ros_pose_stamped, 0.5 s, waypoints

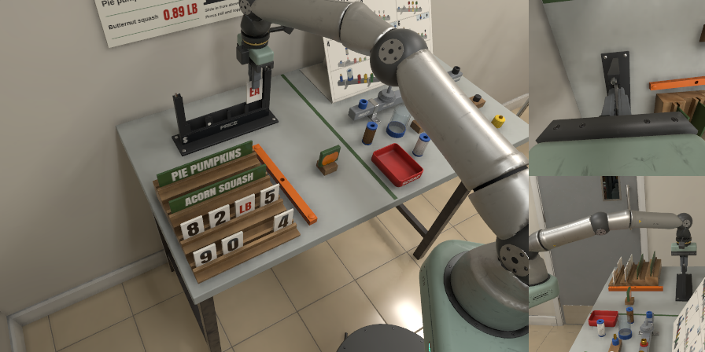R 567 -490 138, 0 0 -100, -62 78 0, 4. Camera 416 369 807, 8 -63 -77, -98 -17 4
pose: {position: {x: 0.5672, y: -0.4903, z: 0.1379}, orientation: {x: -0.330, y: 0.944, z: 0.000, w: 0.000}}
gripper: {position: 0.0038}

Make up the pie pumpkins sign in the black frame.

pose: {position: {x: 0.5672, y: -0.4901, z: 0.1260}, orientation: {x: -0.330, y: 0.944, z: 0.000, w: 0.001}}
gripper: {position: 0.0000}
